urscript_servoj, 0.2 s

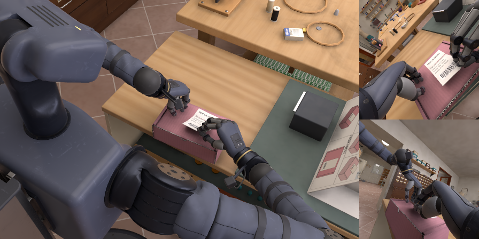R joints 45 67 -85 106 24 41 49, 426 -132 911, 13 85 -51, 42 42 80, 0, tips 16 38 123, 21 51 125, 4 50 125, -12 47 122, -28 49 110. L joints 80 22 -100 114 38 -77 87, 475 -19 885, 0 -1 -100, -97 24 -1, 15, tips 15 -31 124, 21 -60 125, 4 -62 125, -12 -62 122, -27 -65 109. Torso joints 686. Base. Camera -187 -395 1800, 54 30 -78, 51 -86 3
servoj([0.7849, 1.1778, -1.4899, 1.8463, 0.4127, 0.7127, 0.8593]) # right
rq_move(255) # right
set_thumb([0.016, 0.038, 0.123]) # right
set_index([0.021, 0.051, 0.125]) # right
set_middle([0.004, 0.050, 0.125]) # right
set_ring([-0.012, 0.047, 0.122]) # right
set_little([-0.028, 0.049, 0.110]) # right
servoj([1.3960, 0.3775, -1.7386, 1.9828, 0.6702, -1.3455, 1.5215]) # left
rq_move(216) # left
set_thumb([0.015, -0.031, 0.124]) # left
set_index([0.021, -0.060, 0.125]) # left
set_middle([0.004, -0.062, 0.125]) # left
set_ring([-0.012, -0.062, 0.122]) # left
set_little([-0.027, -0.065, 0.109]) # left
set_torso([0.686])
set_base([0.000, 0.000, 0.0000])

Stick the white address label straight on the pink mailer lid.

servoj([0.8019, 1.1814, -1.5050, 1.8284, 0.3774, 0.7295, 0.8815]) # right
set_thumb([0.016, 0.044, 0.121]) # right
set_index([0.021, 0.046, 0.123]) # right
set_middle([0.004, 0.048, 0.124]) # right
servoj([1.3906, 0.3744, -1.7440, 1.9711, 0.6729, -1.3430, 1.5186]) # left
rq_move(205) # left
set_thumb([0.014, -0.031, 0.124]) # left
set_index([0.021, -0.066, 0.127]) # left
set_middle([0.004, -0.065, 0.127]) # left
set_little([-0.027, -0.064, 0.109]) # left
